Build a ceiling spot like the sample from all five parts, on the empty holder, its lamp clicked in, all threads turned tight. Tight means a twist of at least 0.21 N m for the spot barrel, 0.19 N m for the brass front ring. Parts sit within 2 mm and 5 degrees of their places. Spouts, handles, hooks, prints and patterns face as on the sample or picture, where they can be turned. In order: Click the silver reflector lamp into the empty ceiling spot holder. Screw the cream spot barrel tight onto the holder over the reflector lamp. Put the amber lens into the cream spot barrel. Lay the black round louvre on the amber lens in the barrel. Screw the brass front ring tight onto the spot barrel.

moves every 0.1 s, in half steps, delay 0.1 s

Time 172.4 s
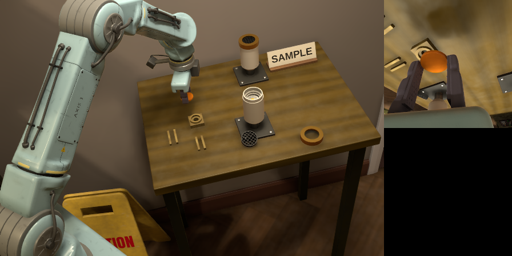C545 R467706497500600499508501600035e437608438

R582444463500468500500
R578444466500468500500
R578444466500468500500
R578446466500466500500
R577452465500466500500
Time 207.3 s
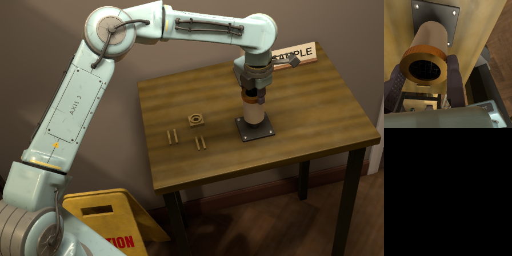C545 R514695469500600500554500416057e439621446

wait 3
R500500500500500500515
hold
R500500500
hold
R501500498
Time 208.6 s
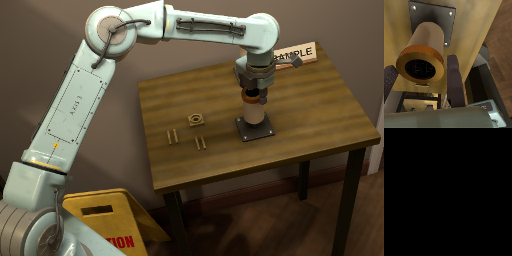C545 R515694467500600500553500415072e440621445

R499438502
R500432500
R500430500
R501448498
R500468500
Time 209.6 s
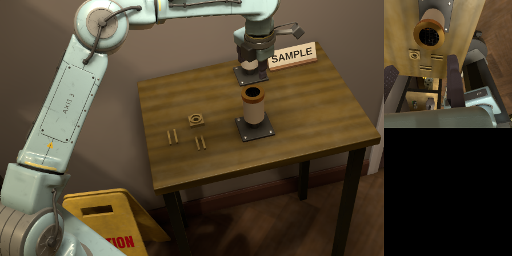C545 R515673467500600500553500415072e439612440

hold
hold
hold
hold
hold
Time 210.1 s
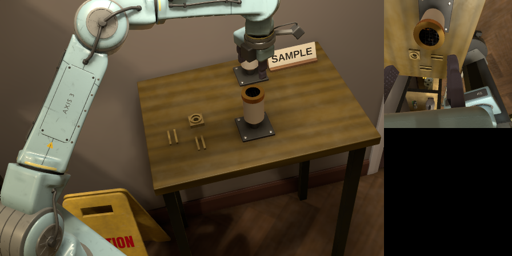C545 R515673467500600500553500415072e439613440

done
